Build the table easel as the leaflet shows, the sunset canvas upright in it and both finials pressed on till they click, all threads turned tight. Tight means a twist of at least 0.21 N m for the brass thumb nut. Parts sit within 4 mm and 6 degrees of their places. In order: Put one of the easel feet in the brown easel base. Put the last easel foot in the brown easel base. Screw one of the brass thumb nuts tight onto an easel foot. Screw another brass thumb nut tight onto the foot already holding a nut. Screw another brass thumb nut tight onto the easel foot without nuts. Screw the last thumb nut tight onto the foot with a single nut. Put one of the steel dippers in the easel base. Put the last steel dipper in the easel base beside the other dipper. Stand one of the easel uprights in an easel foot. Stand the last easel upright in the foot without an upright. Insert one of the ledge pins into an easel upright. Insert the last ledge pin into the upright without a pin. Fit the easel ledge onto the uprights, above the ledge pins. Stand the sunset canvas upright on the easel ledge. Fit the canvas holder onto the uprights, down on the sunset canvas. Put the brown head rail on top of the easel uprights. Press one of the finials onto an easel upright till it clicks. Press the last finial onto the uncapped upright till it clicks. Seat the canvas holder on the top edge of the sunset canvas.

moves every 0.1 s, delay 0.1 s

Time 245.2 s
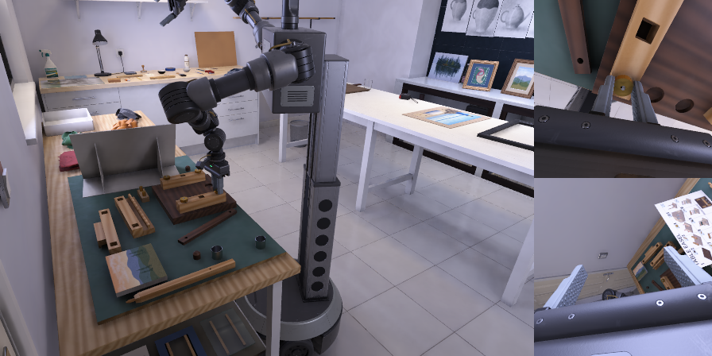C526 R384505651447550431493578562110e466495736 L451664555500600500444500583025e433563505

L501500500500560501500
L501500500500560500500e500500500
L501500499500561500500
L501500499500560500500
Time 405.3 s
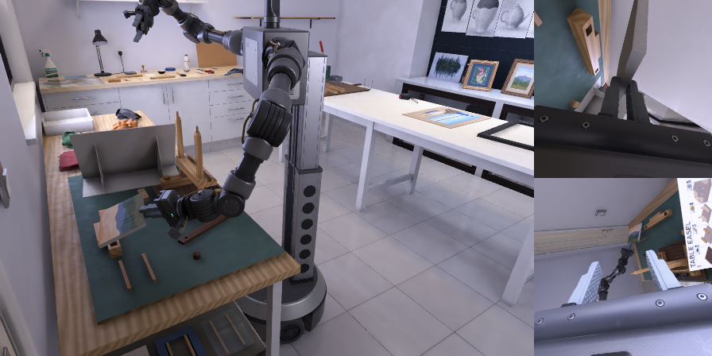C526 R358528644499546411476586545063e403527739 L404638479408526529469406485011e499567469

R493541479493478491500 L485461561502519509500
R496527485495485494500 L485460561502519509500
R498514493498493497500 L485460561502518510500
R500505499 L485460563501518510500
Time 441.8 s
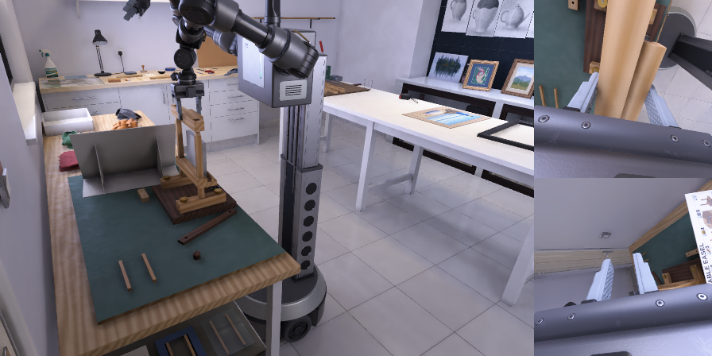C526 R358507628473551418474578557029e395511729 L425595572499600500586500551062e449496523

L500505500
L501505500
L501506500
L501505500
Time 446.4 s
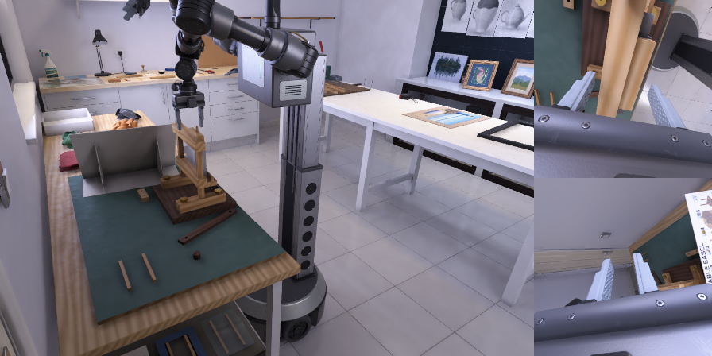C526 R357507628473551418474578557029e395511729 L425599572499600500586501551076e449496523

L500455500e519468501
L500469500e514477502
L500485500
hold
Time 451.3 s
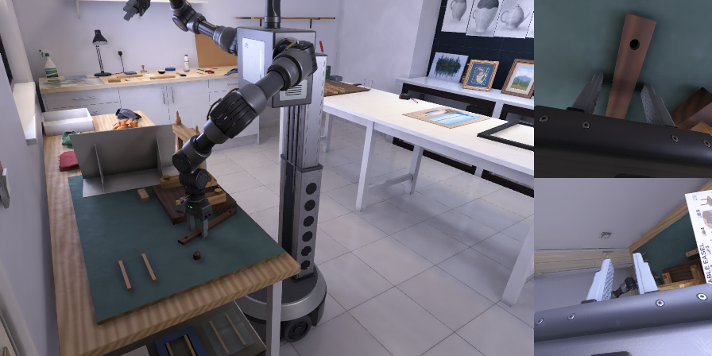C526 R358507628473551418474578557029e395511729 L438681508500600499421500562056e474567486

L500499500500500500460
L501500500500500500460
L501500500500500500461
hold
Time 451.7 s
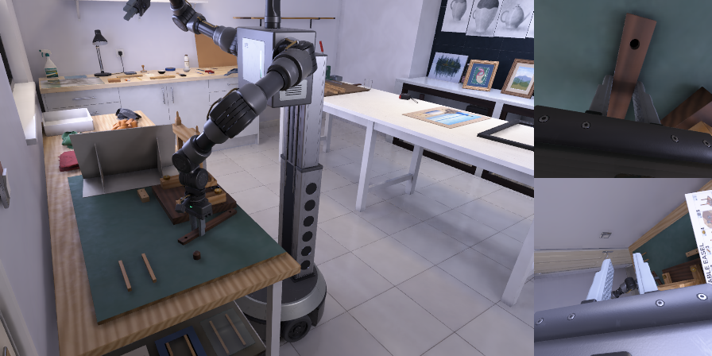C526 R358507628473551418474578557029e395511729 L438681508500600499421500562029e474566485

L500499500
L500495500
L500489500
L500480499
L500474500
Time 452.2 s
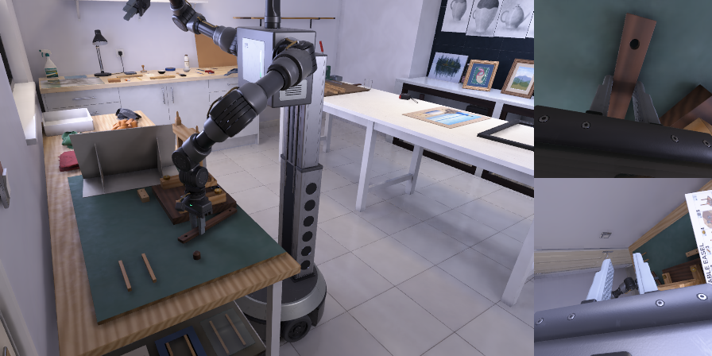C526 R358507628473551418474578557029e395511729 L439678508500600499421501562029e474565485

L500475500
L500481500
L500490500
hold
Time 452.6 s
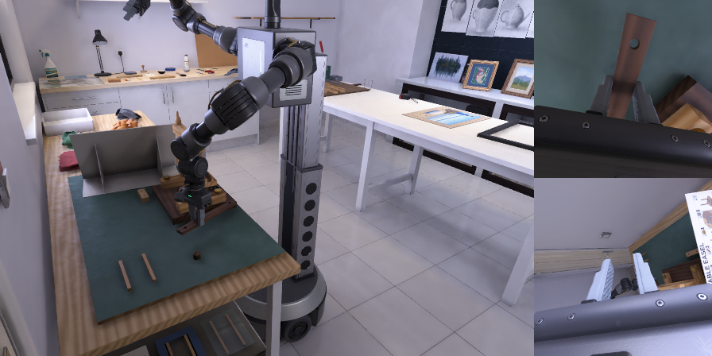C526 R358507628473551418474578557029e395511729 L438670508500600499421500562029e476560482

hold
hold
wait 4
L497492501500505500500
L493481502500510500500e494483500
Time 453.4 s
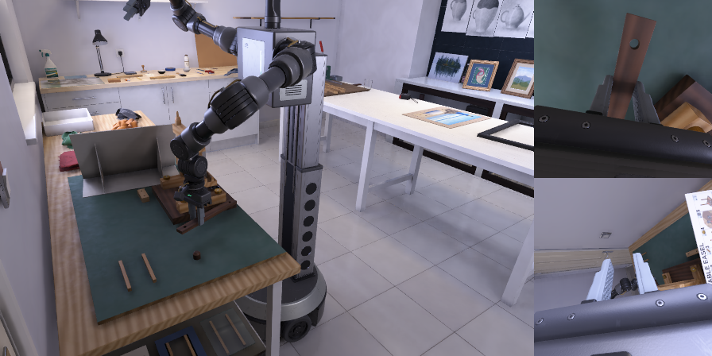C526 R358507628473551418474578557029e395511729 L438670508500600499421501562029e476559482

L485464504500519500500e489470501
L480451506501527500500e487462502
L475441508501533500500e484453505
L474437508500535499500e484451507
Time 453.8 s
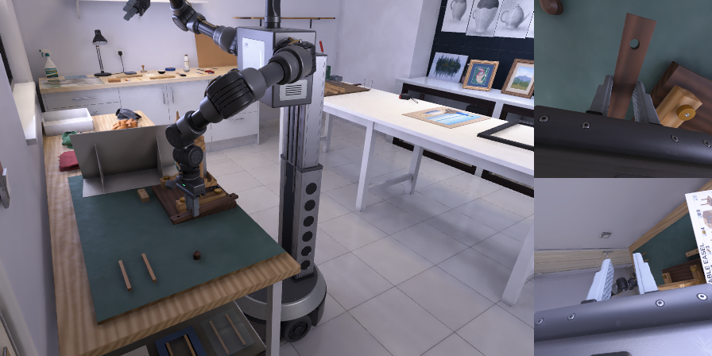C526 R358507628473551418474578557029e395511729 L433655510500600500441500581029e471545482

L473435507500536500500e487451509
L473435507500536500500e488452512
L474435507500536500500
L473435508500537500500
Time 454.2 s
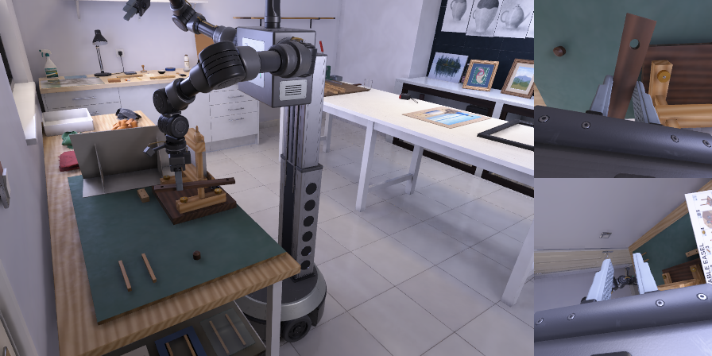C526 R358507628473551418474578557029e395511729 L422631512499600500484500599029e467527487

L473435508500536499500
L473436508500536499500
L474438510500536500500
L476440513500537500500
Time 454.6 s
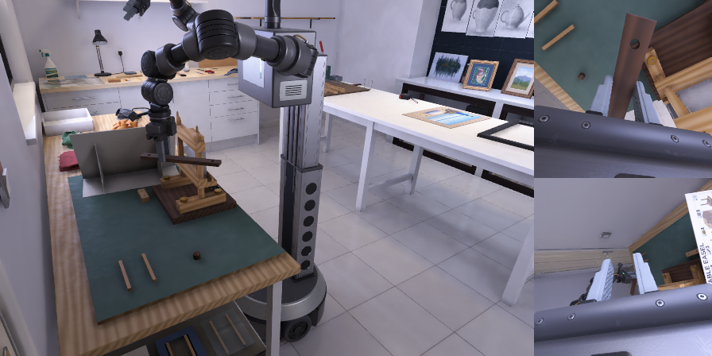C526 R358507628473551418474578557029e395511729 L412607515500600500532500595029e463510494

L483451524500537500500e492463528
L491463537500537500500e492467529
L500479552500533500500
L507490561500527500500
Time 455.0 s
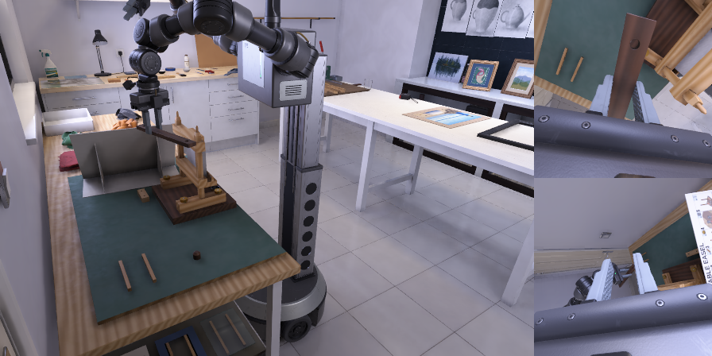C526 R358507628473551418474578557029e395511729 L406589526500600500572500569029e460497505

L510497567500518500500
L512499569500510500500
L512500569
L512500570
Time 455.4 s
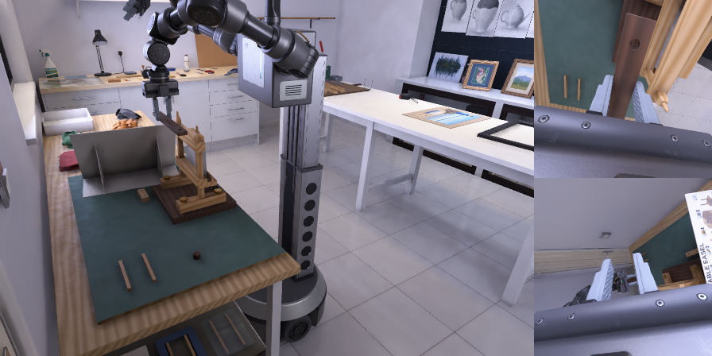C526 R358507628473551418474578557029e395511729 L409588547500600500585500552029e456495513

L512500568
L511499562
L509500548
L506500533e493497522
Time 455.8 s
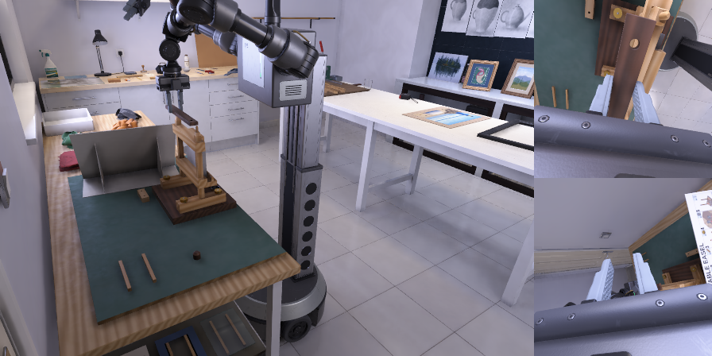C526 R358507628473551418474578557029e395511729 L414588576500600500586500552029e447495530

L503500516501500500500
hold
hold
hold
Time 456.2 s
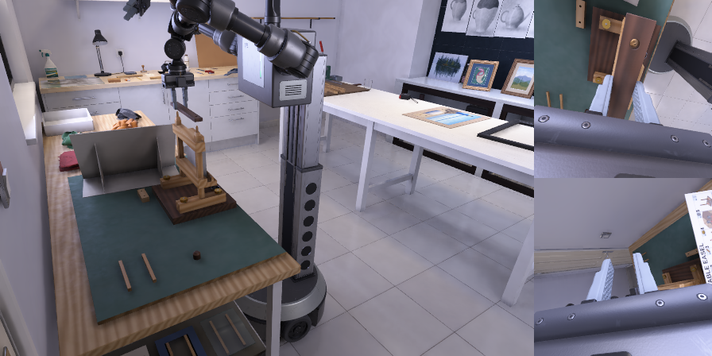C526 R358507628473551418474578557029e395511729 L415588582500600500586500552029e446495533

hold
hold
L501501500
L501503500
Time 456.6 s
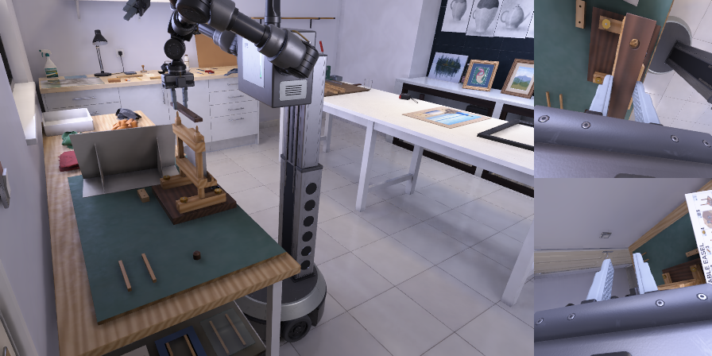C526 R358507628473551418474578557029e395511729 L415588582500600501586500552029e446495533

L501505500
L501506500
L501506500499500500500
L501506500
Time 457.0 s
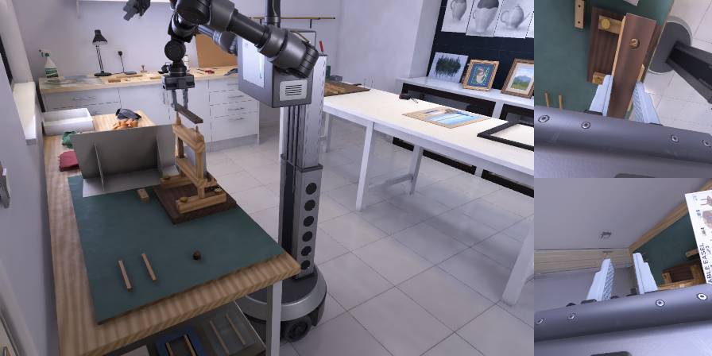C526 R358507628473551418474578557029e395511729 L415590582500600501586500552029e445496533

L501505500
L501505500
L500506499
L500506499
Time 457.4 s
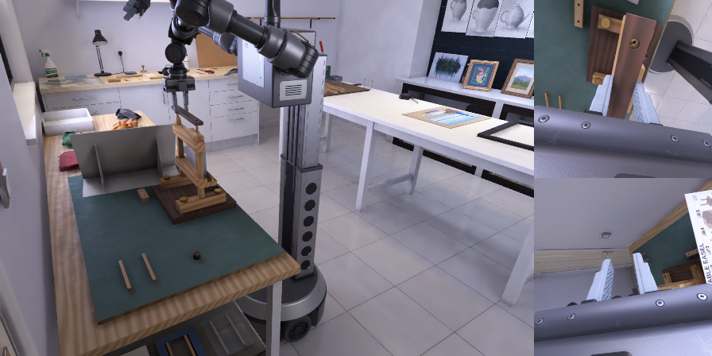C526 R358507628473551418474578557029e395511729 L415592582500600500586500552029e445497533

L500506499
L500505500
L501506500
L501506500
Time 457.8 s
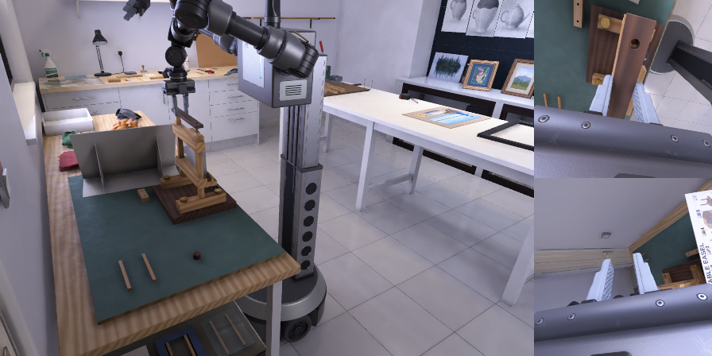C526 R358507628473551418474578557029e395511729 L415594582500600500586500552029e444499533

L501506500
L500506500
L500506500
L500506500
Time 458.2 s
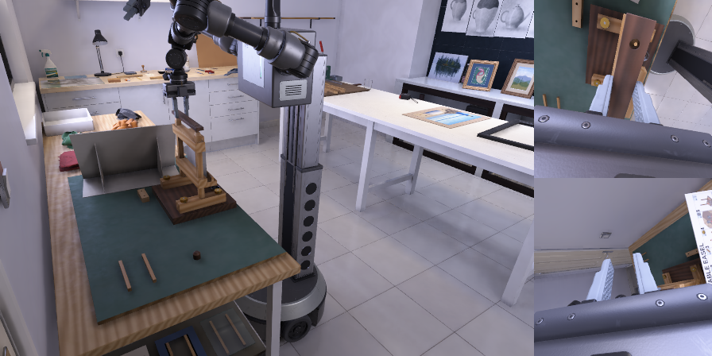C526 R358507628473551418474578557029e395511729 L415597582500600500586500551029e443500533

L500506500
L500505500
L500504500
L501500500
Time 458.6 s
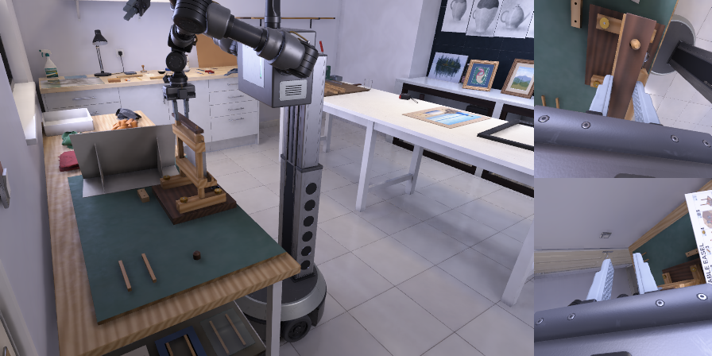C526 R358507628473551418474578557029e395511729 L415599582500600500586500552029e442502533

hold
hold
hold
hold
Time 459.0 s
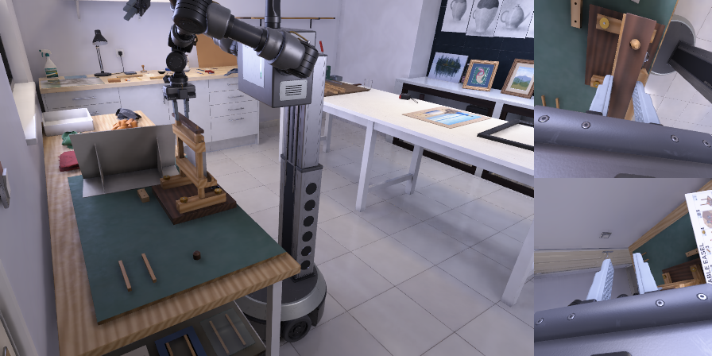C526 R358507628473551418474578557029e395511729 L415599582500600500586500551029e442502533

hold
L500500500500500500515
hold
hold
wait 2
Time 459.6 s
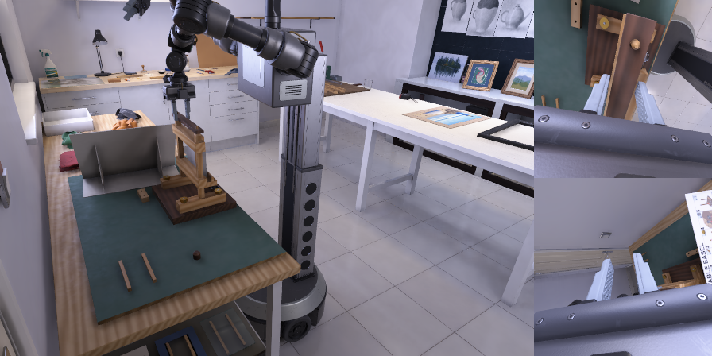C526 R358507628473551418474578557029e395511729 L415599582500600500586500551044e442502533

hold
L501499500
L501494500
L500487499
L500478499
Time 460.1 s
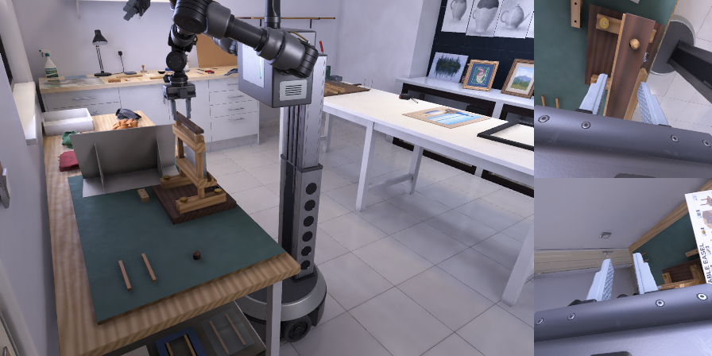C526 R358507628473551418474578557029e395511729 L415597582500600500586500551044e443501533

L500472500
L501473500
L501479500
L501489500
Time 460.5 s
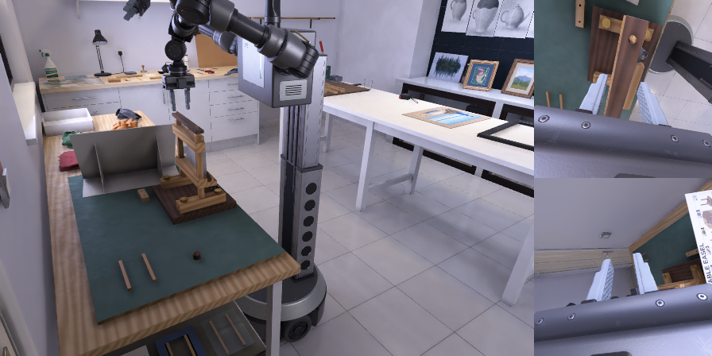C526 R358507628473551418474578557029e395511729 L415588582500600500586500552044e445496533

hold
hold
hold
L500500500
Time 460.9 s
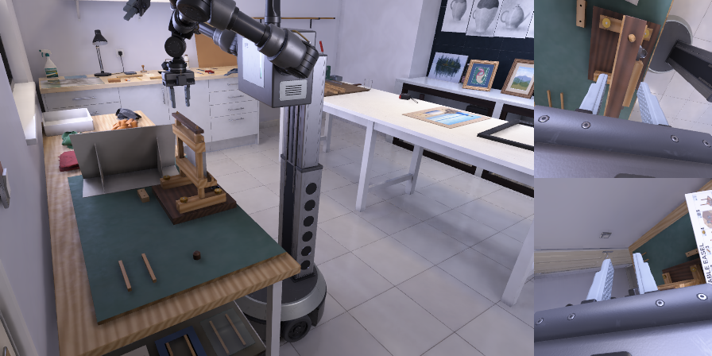C526 R357507628473551418474578557029e395511729 L415586582500600500586500552044e446494533

L501500495500499500506
L503500487500497500500
L507500471500493500500
L512500455500488500500
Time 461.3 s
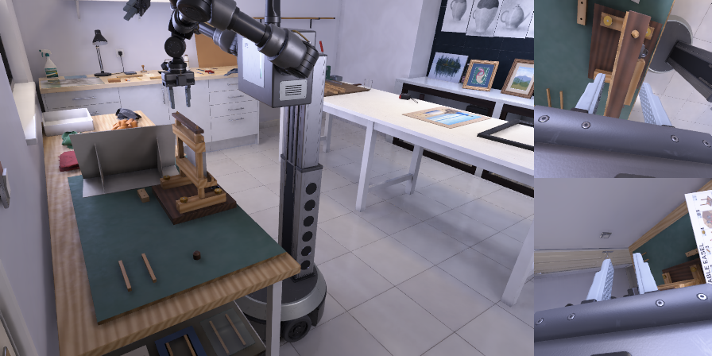C526 R358507629473551418474578557029e395511729 L416586579500600500584500554050e447494531

L515499441500485500500
L517499434500483500500e530500447
L517500432500482499500e534500448
L517500432500482499500e538501450
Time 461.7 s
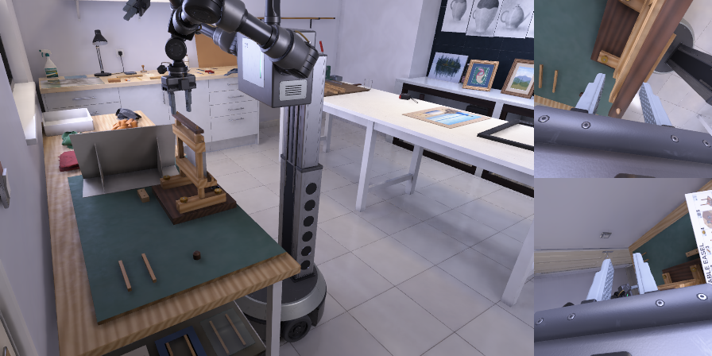C526 R358507628473551418474578557029e395511729 L421586557500600500572500569050e455494514

L517500433500482500500e540504453
L517499433500482500500e542505456
L517499432499482500500e542506460
L517500432499482500500e541507465
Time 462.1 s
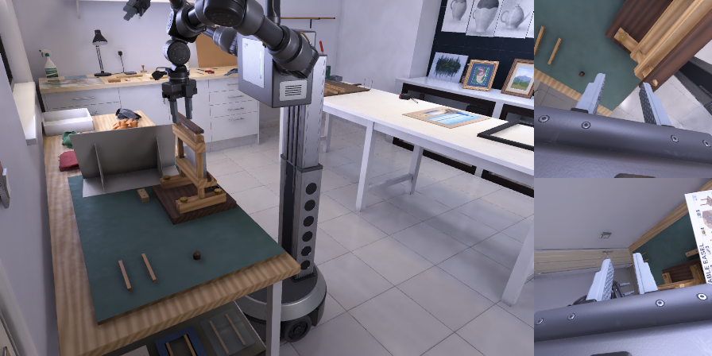C526 R358507628473551418474578557029e395511729 L429586529500600500551500586050e474496492

L517503433499482500500e540509468
L516507437500482500500e536512472
L514519445500482500500e528518476
L512534455500482499500
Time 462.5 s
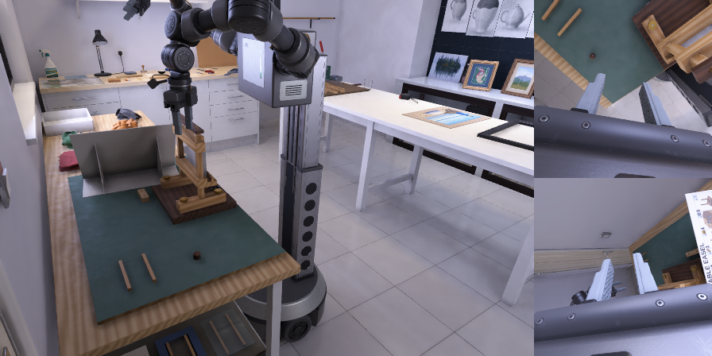C526 R358507628473551418474578557029e395511729 L434588507500600500533500595050e486499483

L509549465499482499500
L507558472499482500500
L505563477499484501500
L506566478500487501500
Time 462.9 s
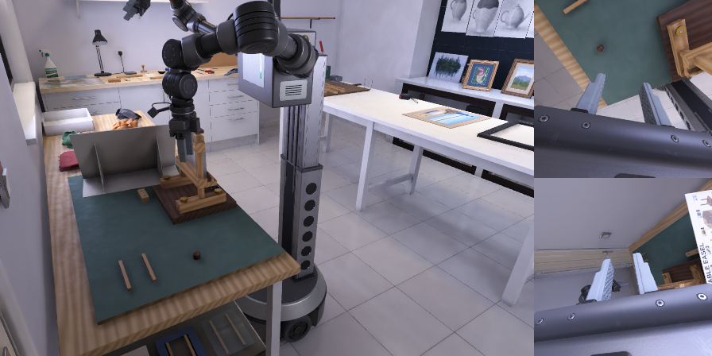C526 R358507628473551418474578557029e395511729 L438606494501600500510500600050e490510476

L506566478500491500500e500548490
L506566478500495500500
L505567478
L505566478499499501500
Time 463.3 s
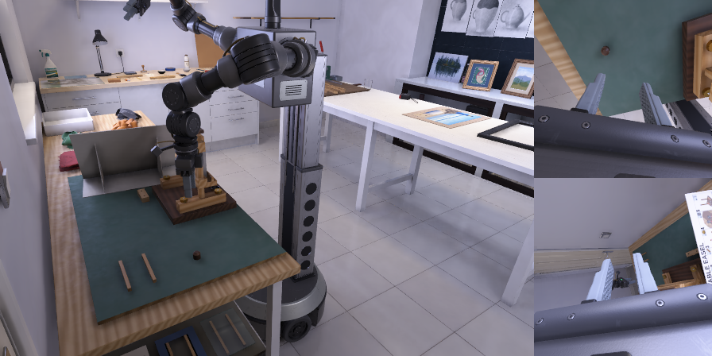C526 R358507628473551418474578557029e395511729 L440631486501600500499500600050e490528473

L505565478e500546500
L504564479
L504562482
L503557486
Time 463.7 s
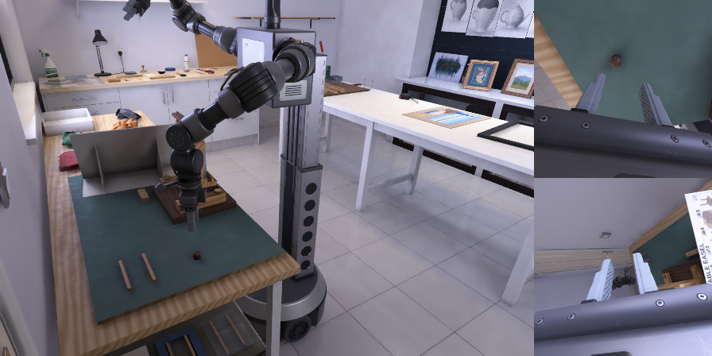C526 R358507628473551418474578557029e395511729 L443659476501600500498500600050e488549473

L501545492
L500531497
L499517500
hold
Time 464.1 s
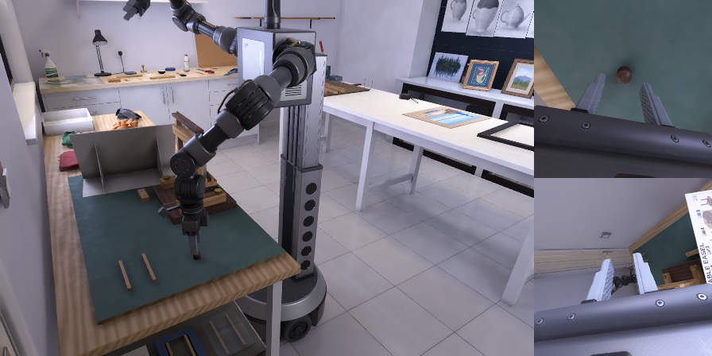C526 R358507628473551418474578557029e395511729 L443672474501600500498500600050e486557476

hold
hold
hold
hold
hold
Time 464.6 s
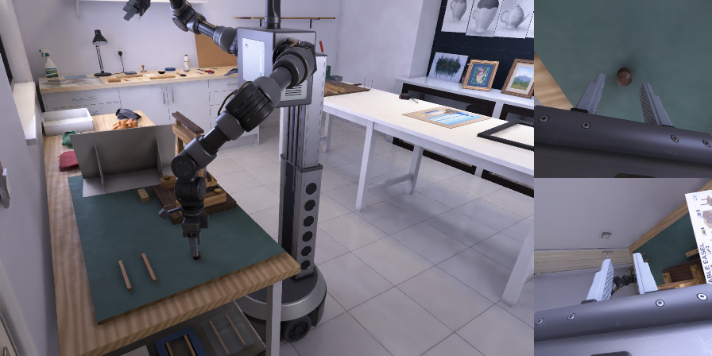C526 R358507628473551418474578557029e395511729 L443673474500600500498500600050e486558476

L499500501
hold
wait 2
L500502500
L500504500
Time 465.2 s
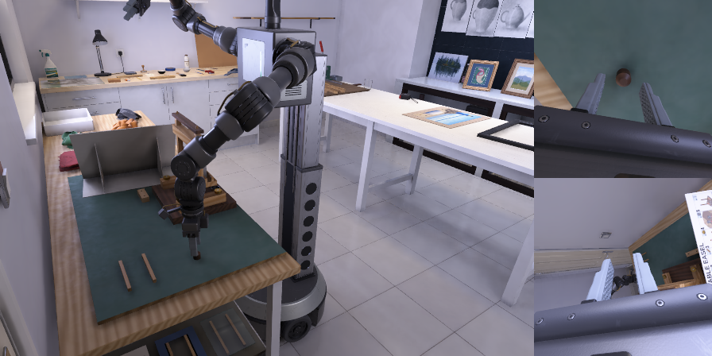C526 R358507628473551418474578557029e395511729 L443673474500600500498500600050e486559476

L501508501
L501511501
L501514500
L500514500
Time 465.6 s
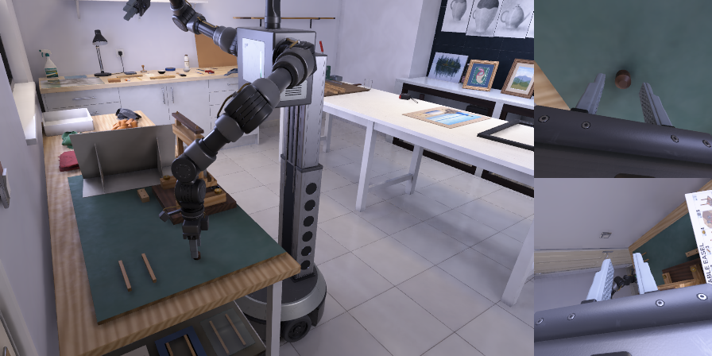C526 R358507628473551418474578557029e395511729 L443676474500600500498500600050e485561477

L500512500
L500508500
hold
hold
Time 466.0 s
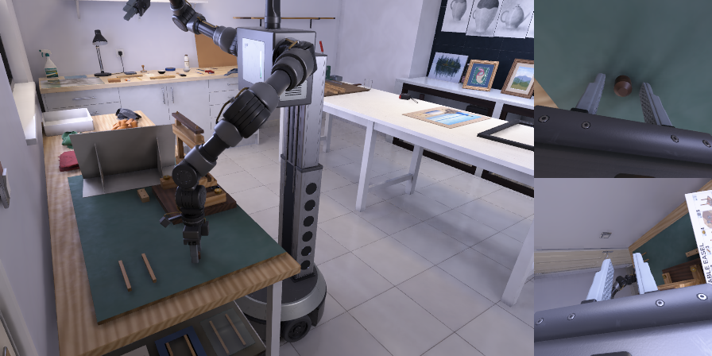C526 R358507628473551418474578557029e395511729 L443680474501600500498500600050e484564479

L500500500
L500500500501500501460
L500500500501500500460
L500500500500500500460
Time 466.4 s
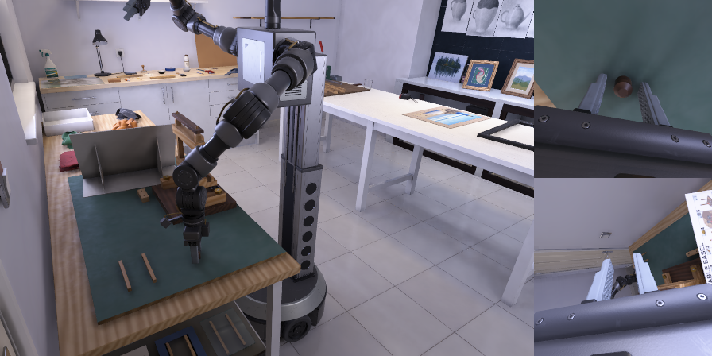C526 R358507628473551418474578557029e395511729 L443680474500600500498500600039e484564479

L500500500500500500468
L500500500
hold
L500497500
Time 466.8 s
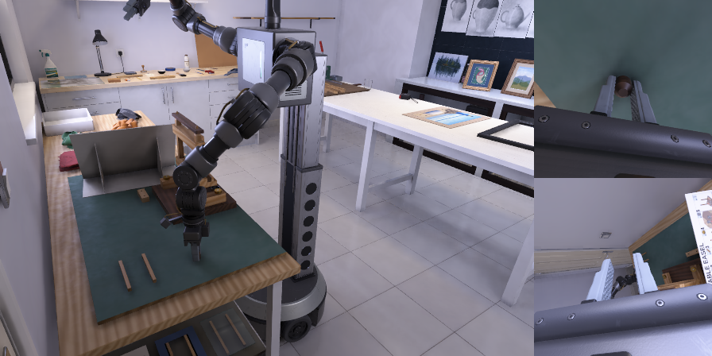C526 R358507628473551418474578557029e395511729 L443680474500600501498499600022e484564479

L500492500
L500484500
L500476500
L501474500
